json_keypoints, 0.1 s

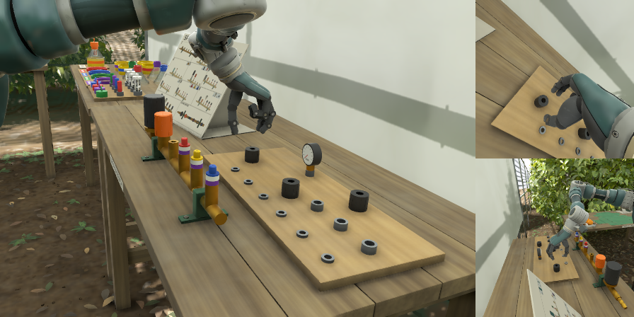R 590 -15 102, -1 -1 -100, 100 -7 -1, 52, tips 15 13 124, 24 80 125, 6 80 125, -10 40 66, -22 39 59. Base. Camera 94 -815 369, 48 81 -34, 87 -49 4
{"arm": {"points": [591.3, -14.2, 222.2, 554.3, -12.9, 102.5, 626.1, -17.8, 101.9], "thumb": [14.8, 13.2, 124.3], "index": [23.5, 80.0, 125.5], "middle": [6.1, 80.3, 125.4], "ring": [-9.9, 40.3, 65.6], "little": [-21.7, 38.9, 59.3]}, "base": [0.0, 0.0, 0.000]}

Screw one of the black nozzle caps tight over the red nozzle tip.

{"arm": {"points": [607.6, -10.2, 195.5, 570.7, -12.9, 75.8, 642.4, -7.7, 75.2], "thumb": [14.8, 13.3, 124.3], "index": [23.5, 80.2, 125.5], "ring": [-9.9, 40.3, 65.8], "little": [-21.4, 38.9, 59.3]}, "base": [0.1, -0.1, 0.000]}
